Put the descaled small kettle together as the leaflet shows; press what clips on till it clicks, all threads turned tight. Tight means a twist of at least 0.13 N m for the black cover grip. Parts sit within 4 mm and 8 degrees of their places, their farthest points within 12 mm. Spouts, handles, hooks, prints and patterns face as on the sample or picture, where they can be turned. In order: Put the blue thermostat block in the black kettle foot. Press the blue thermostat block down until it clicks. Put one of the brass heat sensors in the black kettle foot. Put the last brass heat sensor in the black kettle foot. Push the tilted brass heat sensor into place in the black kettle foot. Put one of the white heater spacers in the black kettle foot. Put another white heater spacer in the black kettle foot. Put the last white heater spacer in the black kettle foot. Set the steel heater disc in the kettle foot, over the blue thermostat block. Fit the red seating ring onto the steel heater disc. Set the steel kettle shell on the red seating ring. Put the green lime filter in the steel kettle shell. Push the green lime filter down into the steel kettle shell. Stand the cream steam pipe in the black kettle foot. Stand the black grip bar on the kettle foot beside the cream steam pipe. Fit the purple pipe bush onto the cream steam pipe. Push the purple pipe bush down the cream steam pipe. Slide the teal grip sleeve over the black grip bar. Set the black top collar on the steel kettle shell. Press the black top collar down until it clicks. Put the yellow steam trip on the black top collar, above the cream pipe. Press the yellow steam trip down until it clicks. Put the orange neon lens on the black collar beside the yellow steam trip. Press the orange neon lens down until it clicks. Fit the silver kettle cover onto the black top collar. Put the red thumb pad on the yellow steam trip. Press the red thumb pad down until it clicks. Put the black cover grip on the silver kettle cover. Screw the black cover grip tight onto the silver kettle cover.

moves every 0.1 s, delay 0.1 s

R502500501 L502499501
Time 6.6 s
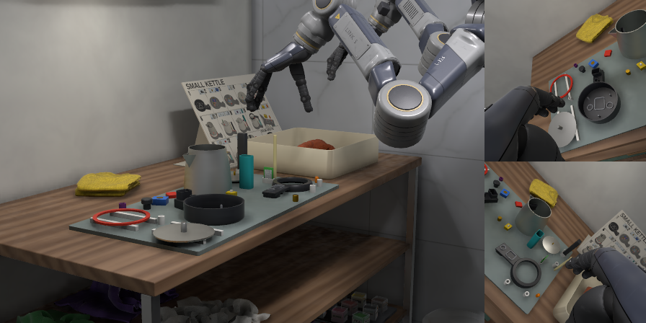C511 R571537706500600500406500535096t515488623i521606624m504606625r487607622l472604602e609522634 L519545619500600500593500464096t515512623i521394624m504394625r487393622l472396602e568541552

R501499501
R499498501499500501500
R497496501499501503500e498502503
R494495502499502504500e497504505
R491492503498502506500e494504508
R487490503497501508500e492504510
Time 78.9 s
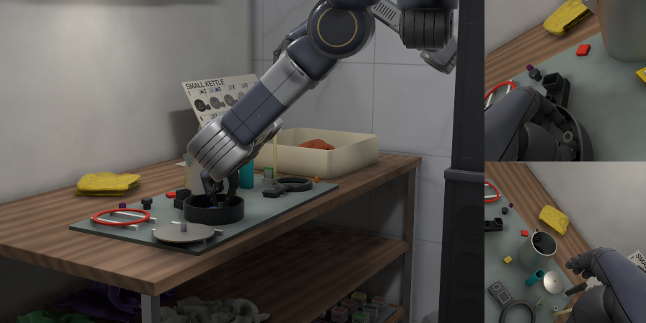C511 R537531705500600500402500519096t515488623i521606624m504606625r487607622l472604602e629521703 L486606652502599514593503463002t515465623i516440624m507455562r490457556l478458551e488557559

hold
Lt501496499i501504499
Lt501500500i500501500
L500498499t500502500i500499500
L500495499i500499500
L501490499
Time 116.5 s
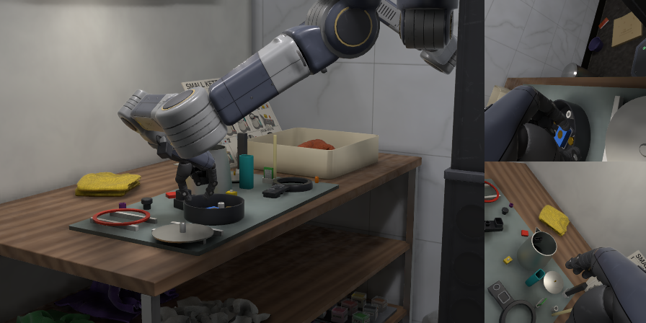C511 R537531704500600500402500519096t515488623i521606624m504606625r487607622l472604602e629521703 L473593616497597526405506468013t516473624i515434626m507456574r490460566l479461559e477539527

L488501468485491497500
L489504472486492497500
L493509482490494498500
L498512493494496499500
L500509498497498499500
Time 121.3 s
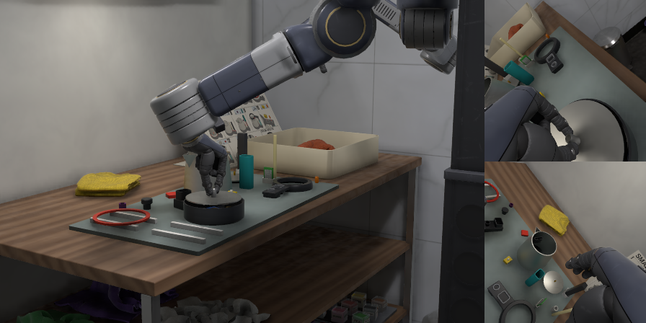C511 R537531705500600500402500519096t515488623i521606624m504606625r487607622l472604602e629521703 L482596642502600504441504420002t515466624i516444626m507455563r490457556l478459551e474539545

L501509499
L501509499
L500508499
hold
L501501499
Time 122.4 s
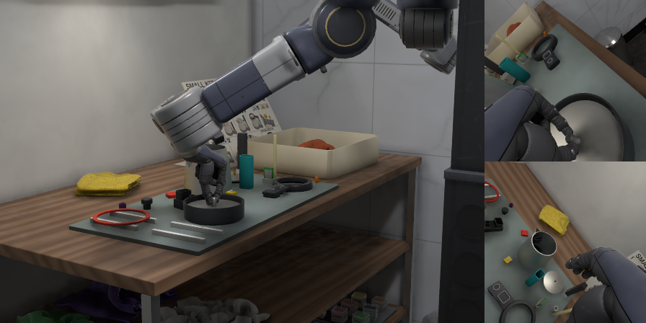C511 R537531705500600500402500519096t515488623i521606624m504606625r487607622l472604602e629521703 L482601642503600504441505420003t515467624i516443626m507455563r490457556l478459551e476542545

Lt500503500i500497500
Lt500504500i499496500
Lt500505500i499493500m500501505r500502504l500500503
Lt500502500m500501504r500501504l500501503
Lm500501507r500502507l501502506
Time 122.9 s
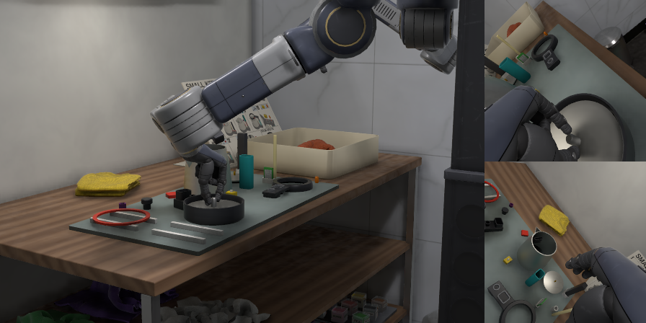C511 R537531705500600500402500519096t515488623i521606624m504606625r487607622l472604602e629521703 L482600642503600504441505420011t515473624i515437626m507456565r490458558l478459553e476542545

Lm499500504
L500499499m499499504r500500503l500500503
L500494499m500500502r500500502l500500502
L501489499m500500502r500500502l500500502e496493501
L501487499m500500502e495492500
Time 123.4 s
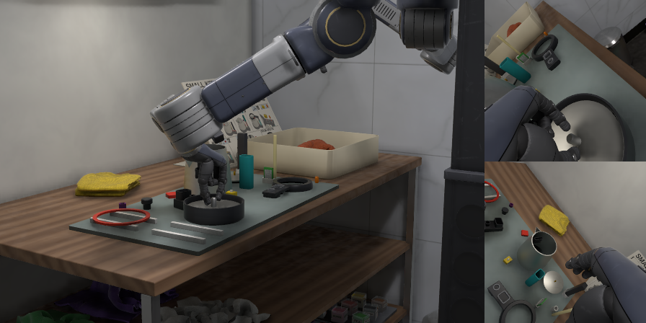C511 R537531705500600500402500519096t515488623i521606624m504606625r487607622l472604602e629521703 L482599642503600504441505420012t515472624i515434626m506456571r490459564l478461558e475540545

L500488499m500500502r500500501e496494501
L500492499m500500502
hold
hold
hold
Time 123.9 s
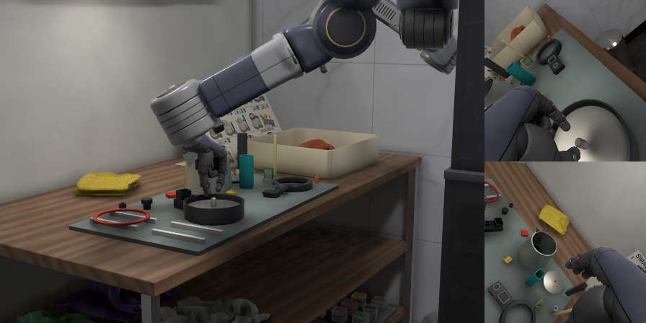C511 R537531705500600500402500519096t515488623i521606624m504606625r487607622l472604602e629521703 L482595642503600504441505420012t515472624i515434626m506456574r490459565l478461559e474539545

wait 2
Lt500504501i500494501m500500505
Lt500516503i501482502m499496522
Lt500529501i504470500m498475542
Lt501533498i506469498m498449544
Lt501524496i506479496m500448526
Li505490498m502462508
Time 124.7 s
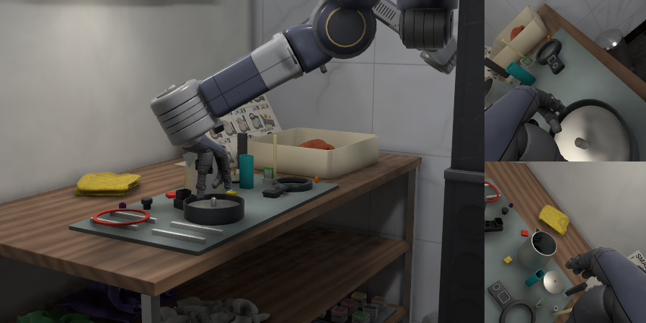C511 R537531705500600500402500519096t515488623i521606624m504606625r487607622l472604602e629521703 L482595642503600504441505420088t515507624i521398625m504411625r490459565l478461559e474539545

Lm502482500
hold
hold
L499494499500498500500t500491501i500504501m500504500
L495489498500496500500t500483501i500512501m500512500
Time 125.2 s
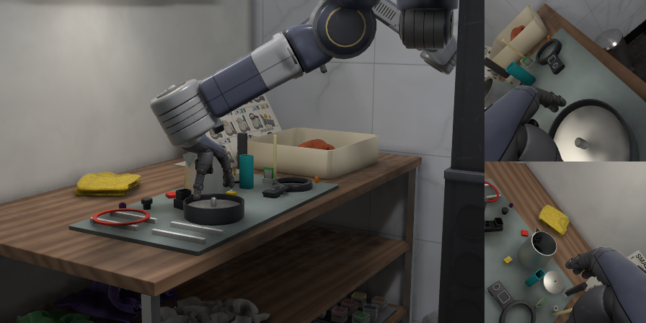C511 R537531705500600500402500519096t515488623i521606624m504606625r487607622l472604602e629521703 L482594642503600504442505419096t515510623i523396625m506395625r490459565l478461559e474539545

L488491497500490500500i500513501m500512500
L483498495500485500500t500494500i500511500m500512500
L480502494500483500500t500496500i500501500m500502500e501498488
L478503494500482500500t500492500i500502500m500504500r500500499l501500499
L478503495500481500500t499499500i500502500m500503500r500500501l501500500
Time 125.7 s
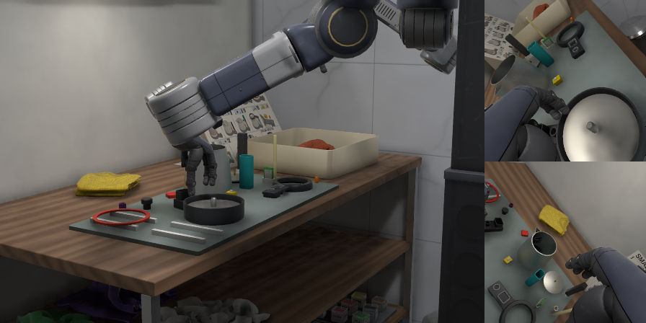C511 R537531705500600500402500519096t515488623i521606624m504606625r487607622l472604602e629521703 L472593640501600504465504406069t515493624i523409626m506408625r490459565l479461559e474537539

L479504495499481500500
L478504495499481500500t500504500l500500501
L478503495500481500500e499497494
L479504495500482501500
L478503494499482501500
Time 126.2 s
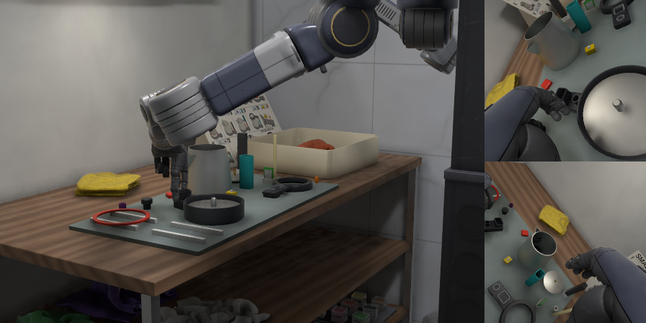C511 R537531705500600500402500519096t515488623i521606624m504606625r487607622l472604602e629521703 L460596638500600503500503400068t515495624i523411626m506411625r490459566l479461560e474537535

L478503494499481500500
L478503495500481500500
L479504495500482500500
L479504495500482500500
L479504495500481500500e499500504
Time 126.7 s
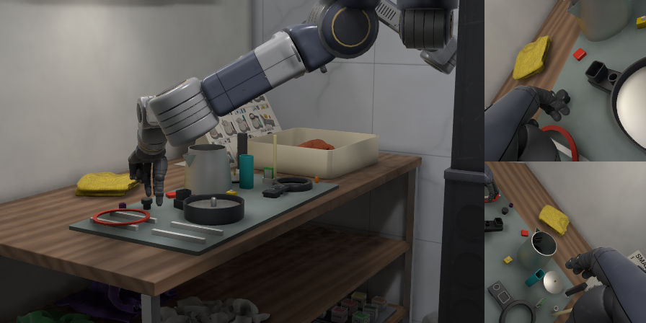C511 R537531705500600500402500519096t515488623i521606624m504606625r487607622l472604602e629521703 L448598636500600502535502406068t515495624i523411626m506411625r490459566l479461560e475538534

L479503495499481500500
L478503495499481501500
L478504495500481501500
L479504495500482500500
L481504495499483500500
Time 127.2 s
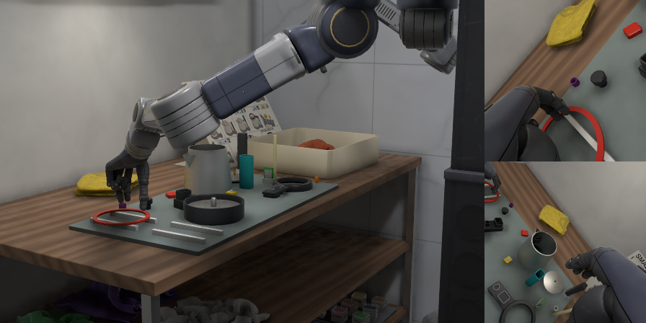C511 R537531705500600500402500519096t515488623i521606624m504606625r487607622l472604602e629521703 L435600633499600501566502425068t515495624i523411626m506411625r490459566l479461560e475539537

L487506496499488500500
L492507497500493500500
L497505498
L500501499500499501500
hold
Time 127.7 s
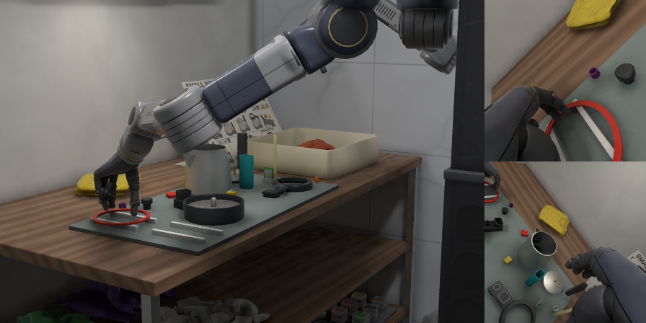C511 R537531705500600500402500519096t515488623i521606624m504606625r487607622l472604602e629521703 L431603632499600500575501434068t515495624i523411626m506411625r490459566l479461560e476541540

L501500499500500500500
hold
hold
L501503499
L501507499
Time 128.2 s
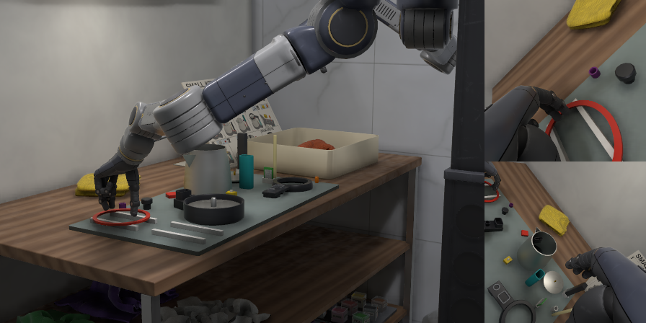C511 R537531705500600500402500519096t515488623i521606624m504606625r487607622l472604602e629521703 L431604632499600500575501434068t515495624i523411626m506411625r490459566l479461560e476541540

L501510499
L501509499
L501505499e499499502
hold
hold
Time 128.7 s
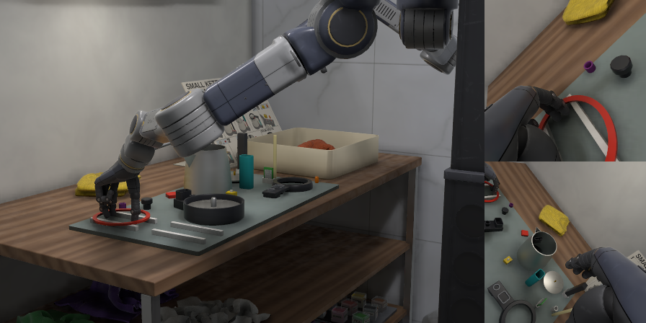C511 R537531705500600500402500519096t515488623i521606624m504606625r487607622l472604602e629521703 L431607632499600500575501434068t515495624i523411626m506411625r490459566l479461560e476542541

hold
L501499498t500509500i500492500m500491500
L502499497t500517499i500485499m500483500
L503499497i500486499m500484500
L504500497t500516497i500490498m500485499
L504501497t500520495i501490497m500485498
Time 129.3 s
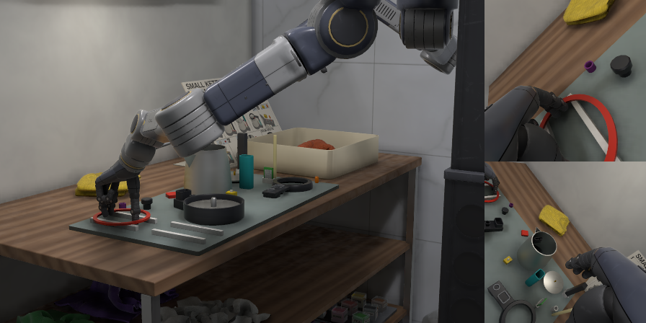C511 R537531704500600500402500519096t515488623i521606624m504606625r487607622l472604602e629521703 L432607632498600500575501434079t515496627i523401626m506404627r490459566l479461560e477543540

L503499497t501524493i501489496m500484497
L502493498t501527492i501488496m500482497
L504485499500500500500t501530490i501487495m500481496
L514476502t501533489i501487495m499479496
L527472504500501501500t502534488i501486495m499478495
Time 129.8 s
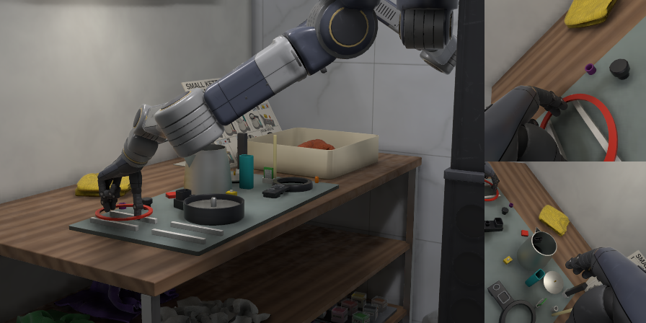C511 R537531705500600500402500519096t515488623i521606624m504606625r487607622l472604602e629521703 L435601632498600500575502434079t515496626i523401625m507402626r490459566l479461560e476542538

L540479506t502536487i501488496m499476494e500499497
L549490508500501500500t503538486i501489497m499474494e503504501
L552496508500501500500t502540484i501490497m499472493e505509505
L551497509500501500500t503541483i501490498m498470493e505510508
L551497509500502499500t504543481i501490498m498468492e504510511
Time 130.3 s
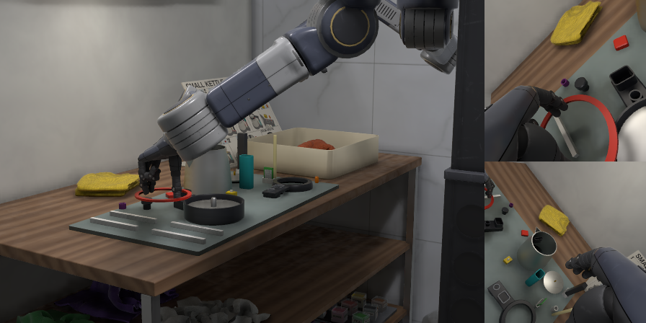C511 R537531705500600500402500519096t515488623i521606624m504606625r487607622l472604602e629521703 L460595636497600501574503432080t514498627i523402626m507404627r490459566l479461560e478545538

L551496508t504544479i501490497m498466490e505510514
L549499507499501500500t505545479i501488496m498464490e505510516
L543502506i501487495m498462488e505509517
L527508504500501500500m498460487
L512513501t504544479m498458486
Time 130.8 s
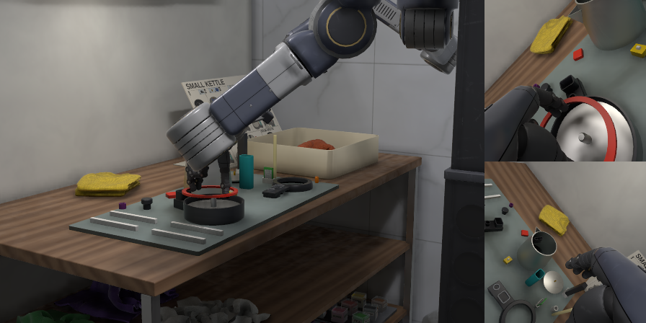C511 R537531705500600500402500519096t515488623i521606624m504606625r487607622l472604602e629521703 L483596640497600500572502431080t515499626i523403626m507404626r490459566l479461560e481550545

L503509500t505544479m497458486
L501503499i502488497
Li502489498
Li502491498
hold
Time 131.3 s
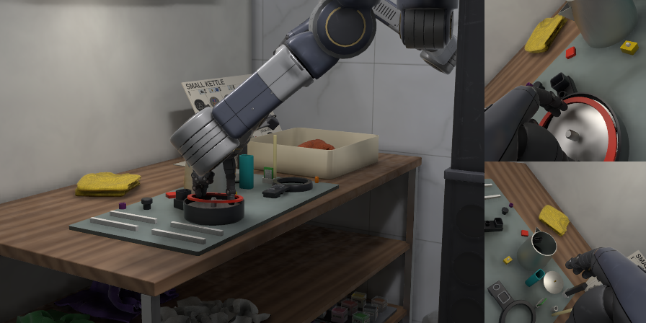C511 R537531705500600500402500519096t515488623i521606624m504606625r487607622l472604602e629521703 L484598640497600500572502431080t516498627i523402626m507403627r490459566l479461560e482551545

Lm496459485
Li502493498
Lt505545478i502494499
Li502495499
Lt506544479i502494499
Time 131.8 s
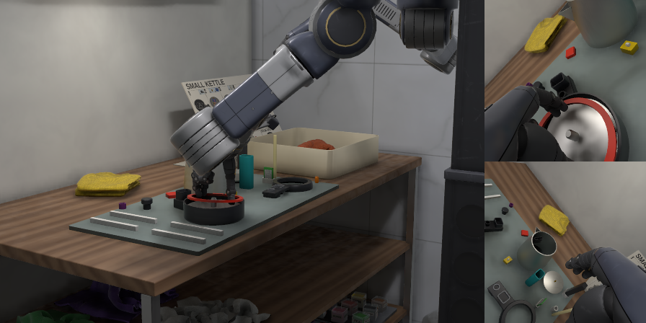C511 R537531705500600500402500519096t515488623i521606624m504606625r487607622l472604602e629521703 L484598640497600500572502431080t516499626i523403626m507404627r490459566l479461560e482551545

Li502492498m495458486
hold
Lt506544479i503491498
Li503491497
Lt506544479
